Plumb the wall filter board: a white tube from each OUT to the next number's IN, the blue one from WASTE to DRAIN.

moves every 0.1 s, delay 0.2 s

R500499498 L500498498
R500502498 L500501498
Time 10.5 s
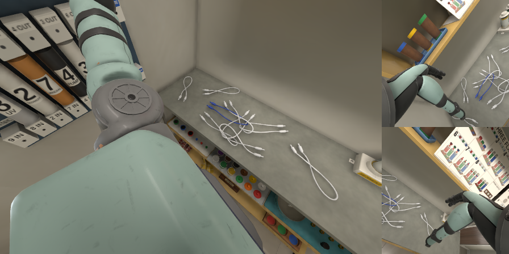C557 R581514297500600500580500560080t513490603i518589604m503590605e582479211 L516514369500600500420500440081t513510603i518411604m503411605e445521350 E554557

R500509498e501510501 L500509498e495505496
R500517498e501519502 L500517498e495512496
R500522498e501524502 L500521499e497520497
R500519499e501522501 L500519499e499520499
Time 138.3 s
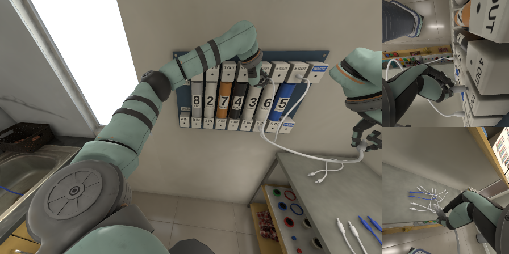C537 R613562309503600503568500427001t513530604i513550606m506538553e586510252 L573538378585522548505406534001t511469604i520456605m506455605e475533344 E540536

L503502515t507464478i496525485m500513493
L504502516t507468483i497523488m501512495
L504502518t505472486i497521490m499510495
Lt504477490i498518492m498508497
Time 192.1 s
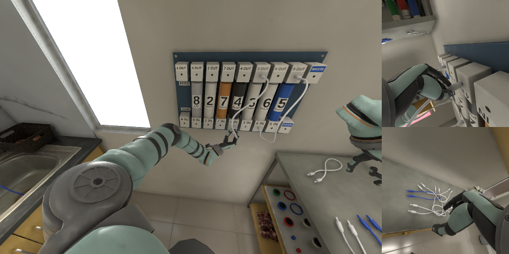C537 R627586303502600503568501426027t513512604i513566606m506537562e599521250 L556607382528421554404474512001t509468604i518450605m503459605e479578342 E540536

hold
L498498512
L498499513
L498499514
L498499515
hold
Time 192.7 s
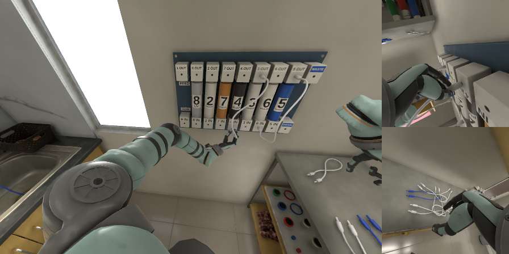C537 R627585303502600503568501426027t513512604i513566606m506537562e599521250 L556607383528421554404474512001t509468604i518450606m503459605e479578342 E540536

hold
hold
hold
hold
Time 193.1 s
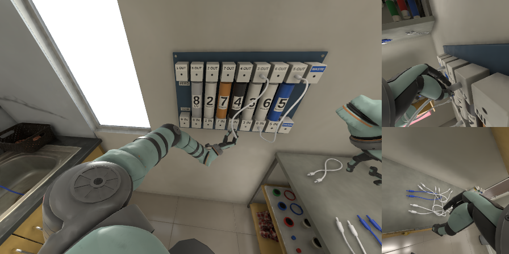C537 R627586303502600503568501426027t513512604i513566606m506537562e599521250 L556607383528421554404474512001t510468604i518449606m503458605e479578342 E540536

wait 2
L499498506
L500498502
L500498500
L499498498
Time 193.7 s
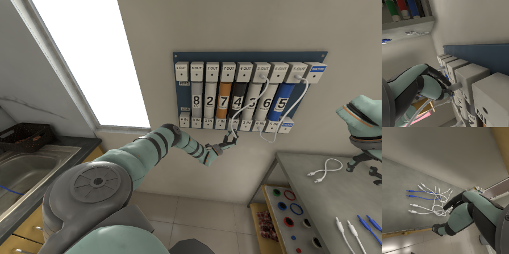C537 R627586303502600503568500426027t513512604i513566606m506537562e599521249 L556607383528421554404474511001t510468604i518449606m503458606e479578341 E540536

Lt503496499i500502499m501499499
Lt502505500i500496500m501490500
Lt502511500i500493500m501485499
Lt501512500i500493500m500484500
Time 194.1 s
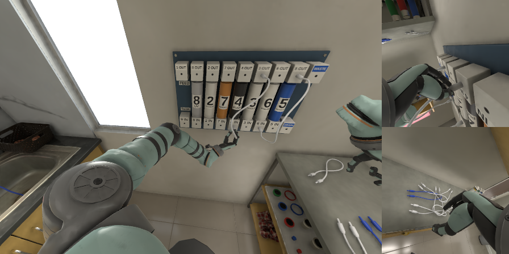C537 R627586302503600503568500426027t513512604i513566606m506537562e599520248 L556607381528421555404474511002t512468604i518449605m503457606e478577340 E540536

Lt500508500i500495500
Lm500497500
hold
L499499497
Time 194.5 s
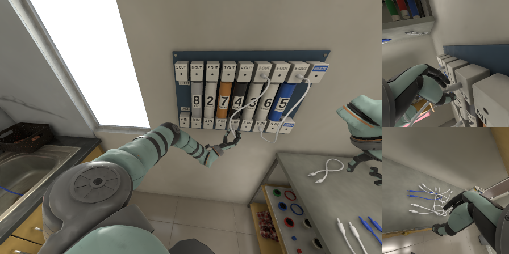C537 R626586302503600502568500426027t513512604i513566606m506537562e599520247 L556607381528421555404474511025t513479604i518442605m503441605e478577340 E540536

L496508492502502500500
L492517486503504500500
L491519481503505500500
L491518475504505501500
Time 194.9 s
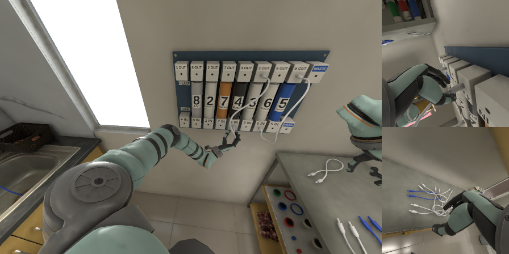C537 R626585302503600503568500426027t513512604i513566606m506537562e599520247 L555610379529420553404474513025t513479604i518442605m504442605e478579340 E540536

L490515467504505501500e497509497
L490511461503505500500e497506498
L492506457503504500500
L493503455504505501500
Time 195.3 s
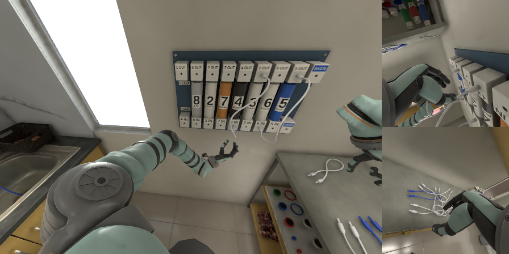C537 R626585302503600502568500426027t513512604i513566606m506537562e599520247 L551618366533418547406472518025t513480604i518442605m504442605e476584338 E540536

L493501455504505500500
L493500457504505500500
L495499473
hold
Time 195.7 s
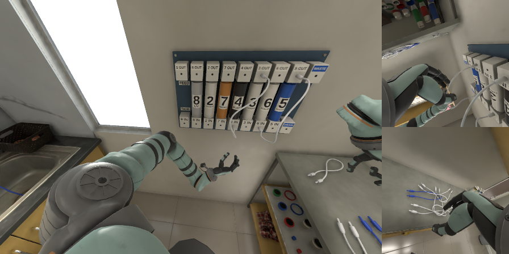C537 R626585302503600503568500426027t513512604i513566606m506537562e599520247 L548620347537417541407471524025t513480604i518442605m504442605e474586338 E540536

hold
hold
B500499499
B497494490
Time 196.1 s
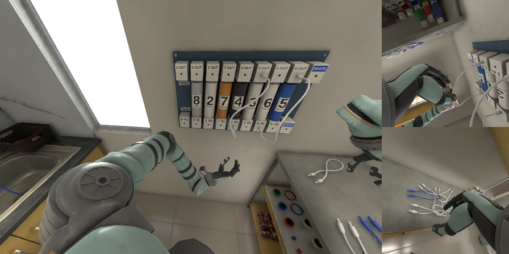C537 R626586302503600503568500426027t513512604i513566606m506537562e599520247 L547620343538416539408470525025t513480604i518442605m504442605e473586338 E540536

B492484473
B487473456
B484467446
B484466444
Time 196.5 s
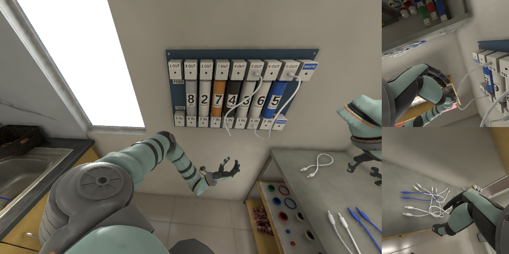C538 R627585301503600502568499426027t513512604i513566606m506537562e600520247 L548621341538416539408470525025t513480604i518442605m504442605e472585336 E540536

B486469450
R495498503500500499500 B489477463
L494501506 B494489481
hold
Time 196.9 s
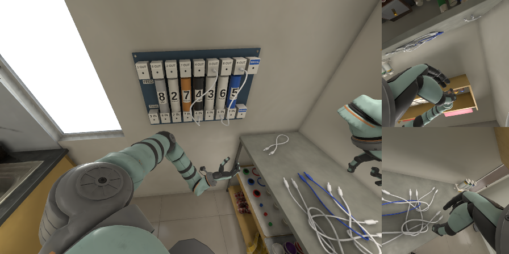C537 R626586302502600503568501426027t513512604i513566606m506537562e596520252 L546620344538416538408469525025t513480604i518441605m504442605e468586341 E540536

hold
hold
hold
hold
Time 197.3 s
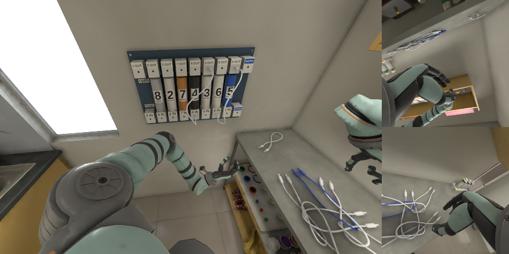C537 R627585302503600502568499426027t513512604i513566606m506537562e599520247 L547621343538416539408470525025t513480604i518441605m504442605e474586337 E540536

hold
hold
hold
hold
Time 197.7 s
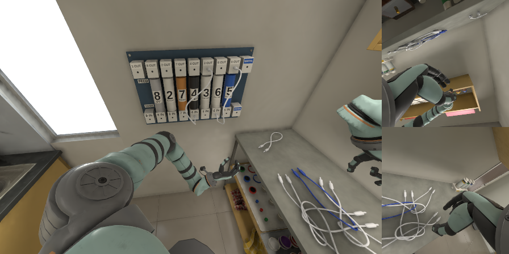C537 R626586302503600503568500426027t513512604i513566606m506537562e598520248 L547620343538416538408470525025t513480604i518441605m504442605e472586339 E540536

hold
L501499499499500500500
L503500499496500501500
L506502502492499502500e497503499
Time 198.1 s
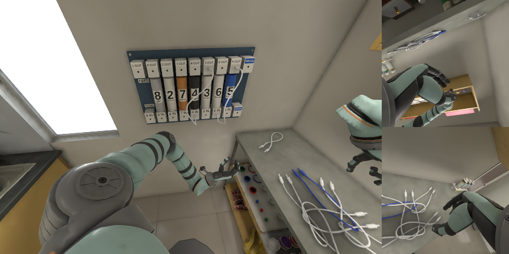C537 R627585302503600503568500426027t513512604i513566606m506537562e599520247 L547621343538416539408470525025t513480604i518441605m504442605e474586337 E540536

L509504505487499504500e494505499
L512508507481499505500e492505499
L515510508476500506500e491506498
L517511507472502506500e488506498
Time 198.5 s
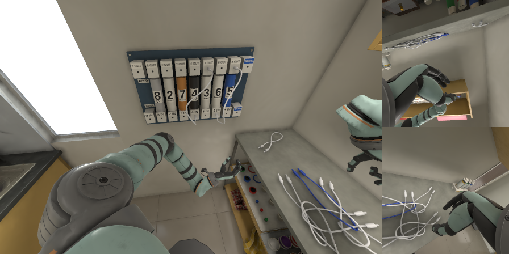C537 R626585302503600503568500426027t513512604i513566606m506537562e599520248 L551623346541425552409471529025t513480604i518441605m504442605e472587338 E540536

L519511504469503506500e486507498
L519510501467505507500e485507498
L519506497466507506500e483506498
L518501493466510506500e482506497
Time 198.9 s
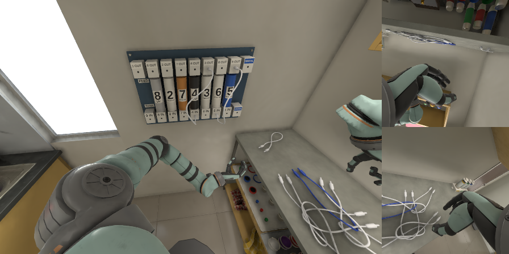C537 R626585302503600503568500426027t513512604i513566606m506537562e599520247 L559630349548459578412479543025t513480604i518441605m504442605e466590336 E540536

L514498489467512506500e480506496
L509495486468513506500e480506495
L502495484470515507500e479507494
L495495481472516507500e479507493
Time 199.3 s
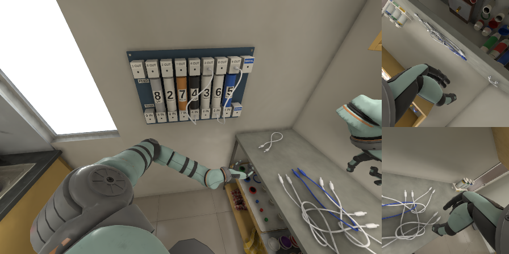C537 R626585302503600503568500426027t513512604i513566606m506537562e599520247 L567632346561505579421499561025t513480604i518441605m504442605e458593335 E540536

L490493480475517507500e479507493
L486489479477517506500e480507492
L482485479479517505500e481507491
L480482480482517504500
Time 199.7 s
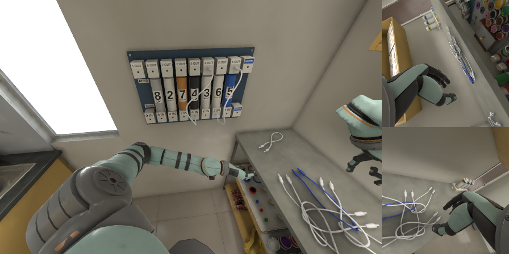C537 R626585302503600503568500426027t513512604i513566606m506537562e599520247 L565631338575540552437520575025t513480604i518441605m504442605e449596332 E540536

L479482482485516502500e485505492
L479483484488513501500e487505493
L482484487490511501500e490504494
L486487490493509501500e494502496
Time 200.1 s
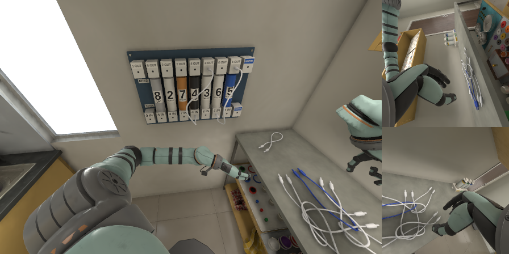C537 R627585302503600503568500426027t513512604i513566606m506537562e599520247 L556624329582554521454538580025t513480604i518441605m504442605e440597329 E540536

L489491492495507501500e496501497
L494495495
hold
L500498498
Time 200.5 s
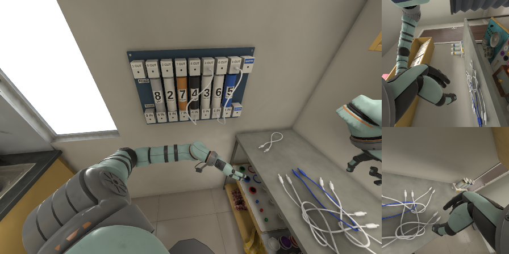C537 R627586302503600503568500426027t513512604i513566606m506537562e599520247 L550620325582556506463545581025t513480604i518441605m504442605e436598327 E540536

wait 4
L501499498
hold
hold
hold
R500500498
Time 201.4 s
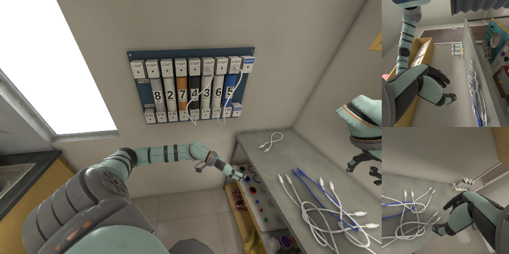C537 R627586302503600503568500426027t513512604i513566606m506537562e599520247 L550620324582556506463545581025t513480604i518441605m504442605e436598327 E540536

R498506498502501502500
R496515498505503505500e508508496
R494525498509506509500e511510495
R490535499512509513500e515515492
R484541499515514516500e520521489
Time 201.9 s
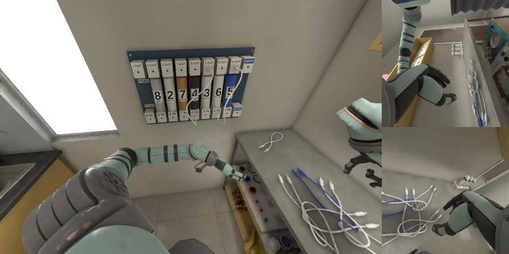C537 R626589302500600506566505425027t513512604i513566606m506537562e601522247 L550620324582556506463545581025t513480604i518441605m504442605e436598327 E540536

R478545499518521520500e523523483
R472544500520528524500e525526479
R468539502521536528500e526528474
R467532503519546532500e526531471
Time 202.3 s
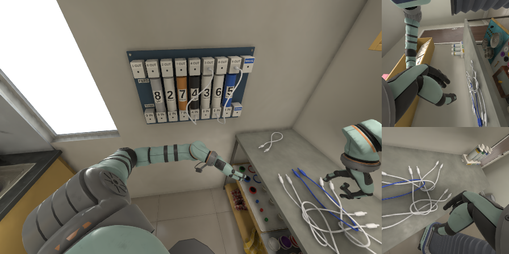C537 R618607303480593530543536417027t513512604i513566606m506537562e609529241 L550620324582556506463545581025t513480604i518441605m504442605e436598327 E540536

R470522503516555536500e525533466
R479513503511562539500e523534460
R491505502506568543500e520534454
R505501497501572546500e516532452
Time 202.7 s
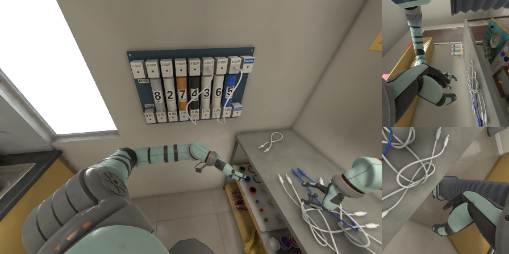C537 R604622307478568570463560429027t513512604i513566606m506537562e620542229 L550620324582556506463545581025t513480604i518441605m504442605e436598327 E540536

R519500489497573549500
R530502480494573550500
R537506470493571550500
R539511460493569548500
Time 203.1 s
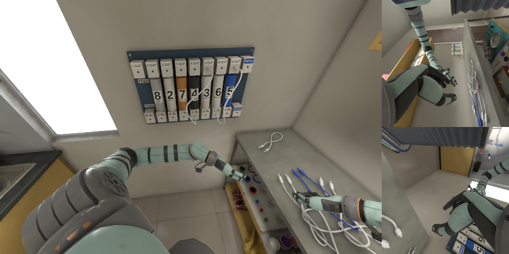C537 R606624306517566573402508516027t513512604i513566606m506537562e627555209 L550620325582556506463545581025t513480604i518441605m504442605e436598327 E540536

R538515452492566544500e497512453
R534517445492562540500e495505459
R527518442493557534500e493503463
R520516442494551527500e493498468
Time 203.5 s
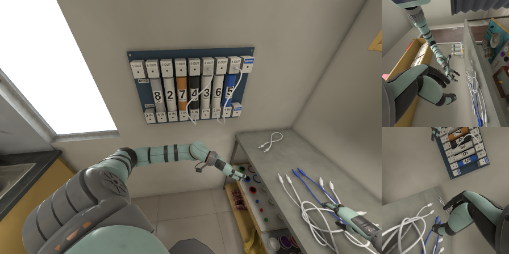C537 R623629289520590538479466592027t513512604i513566606m506537562e627561188 L550620325582556506463545581025t513480604i518441605m504442605e436598328 E540536

R514513445494545522500e493497473
R509511451494538517500
R504508458494530512500
R501505468495522508500
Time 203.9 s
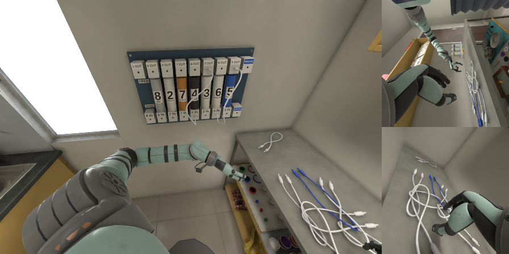C537 R633637263500598520563484576027t513512604i513566606m506537562e625561173 L550620325582556506463545581025t513480604i518441605m504442605e436598328 E540536

R500502479497514504500
R500500490498507502500
hold
hold
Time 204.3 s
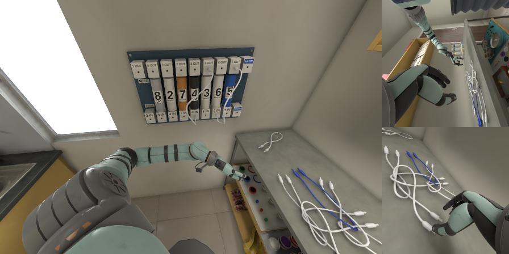C537 R634640249492599515587499550027t513512604i513566606m506537562e623559167 L550620325582556506463545581025t513480604i518441605m504442605e436598328 E540536

R499517499500501500500t500502500i500498500
R499534499500503499500t500505500i500495500
R500535499500503499500i500495500
R500529499500502500500t500504500i500494500
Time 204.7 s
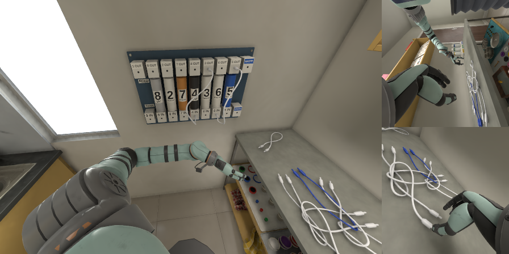C537 R634644248492599514588500548026t513512604i513566606m506537562e623561167 L550620325582556506463545581025t513480604i518441605m504442605e436598328 E540536

R499521499t500504500i500495500
R499515499
R499511499t500504500
R499508500t500506499i501493498
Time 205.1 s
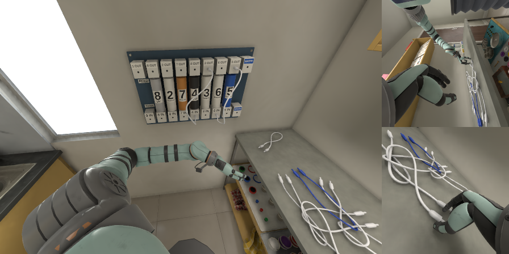C537 R634658248492599514589500545018t513517604i513559606m506537562e622571170 L550620325582557506463545581025t513480604i518441605m504442605e436598328 E540536

R499503500t500501500i499500500
Rt500501500i500501500
Rt500503501i500498501
Ri500496500
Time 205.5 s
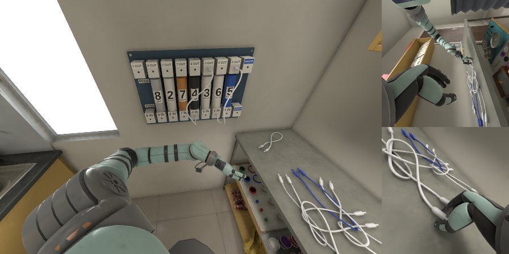C537 R634661248493599514589500545012t513521604i513555605m506537562e622574171 L550620325582556506463545581025t513480604i518441605m504442605e436598328 E540536

Rt500504500
Rt500506500i500494500
Rt500507499
Ri501495500
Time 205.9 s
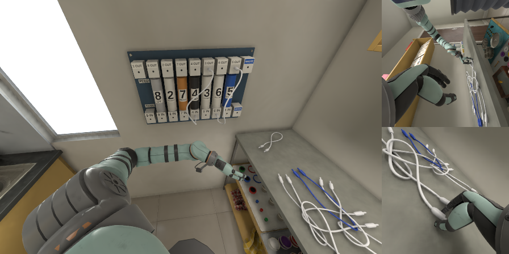C537 R635661248492599514589500545010t513522605i513553605m506537562e622574171 L550620325582556506463545581025t513480604i518441605m504442605e437598328 E540536

Rt500508499i501494500
Rt500506499i500496500
Rt501512497i502490496
Rt502522492i503481490m500500497
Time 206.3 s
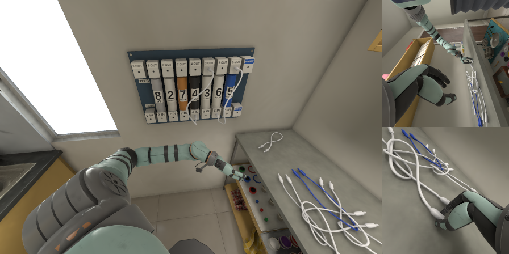C537 R635661248492599514589501545007t513523605i514548606m506537562e622574171 L550620325582556506463545581025t513480604i518441605m504442605e437598328 E540536

Rt503530487i505475485
Ri503477487
Ri503477487m500500497
Rt504529488
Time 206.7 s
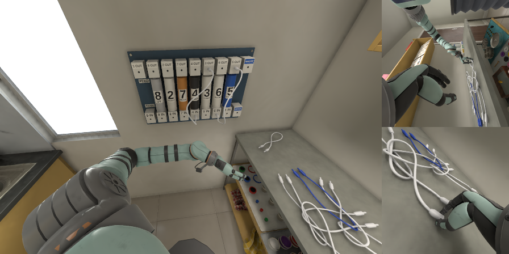C537 R634661248492599514589501545004t513524605i516545605m506537560e622574171 L550620325582556506463545581025t513480604i518441605m504442605e437598328 E540536

Rm500500497
hold
Rm500500498
R500497499
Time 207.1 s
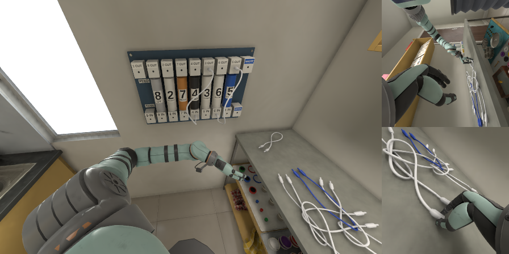C537 R634661248492599514589500545004t512525605i514546605m506537557e622574171 L550620325582556506463545581025t513480604i518441605m504442605e437598328 E540536

R500490499m500500498
R500482499t504526490i504479490m500500498
R499475499t504518494i503486494
R499473500t504514496i502489496m500501498
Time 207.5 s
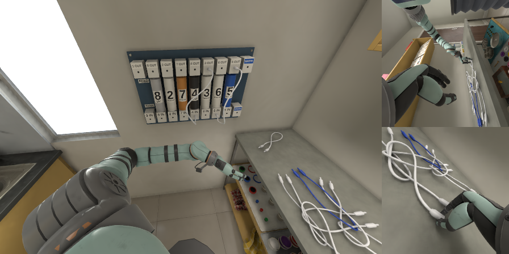C537 R634659248492599514589500545003t512525605i514546605m506537554e622573170 L550620325582557506463545581025t513480604i518441605m504442605e436598328 E540536

R499473500
R499474502i498487494
R499476504500499500500
R500476507500498499500
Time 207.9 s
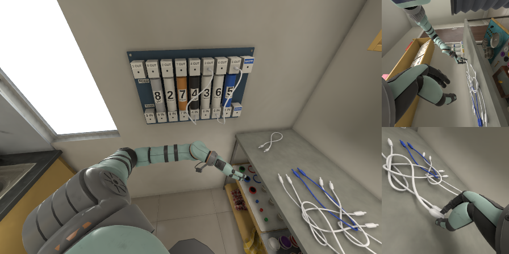C537 R634648248493599514589500545004t513525604i514547606m506538552e623566168 L550620325582556506463545581025t513480604i518441605m504442605e436598328 E540536

R500476511499496499500i502488495e503487505
R501476515499495500500e504488509
R501477518500495500500e504491510
R500478521500494499500
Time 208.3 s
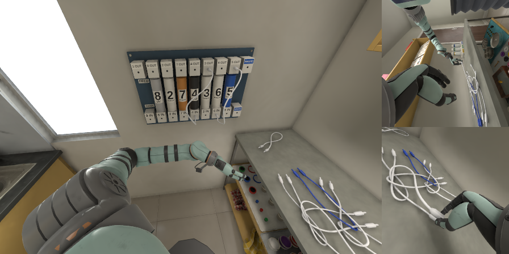C537 R635638252493599513587500549004t514525605i513547605m506538552e623560169 L550620325582556506463545581025t513480604i518441605m504442605e436598328 E540536

R500477523500493499500
R501478523500493500500
R501480523499494499500
R501480523499494499500
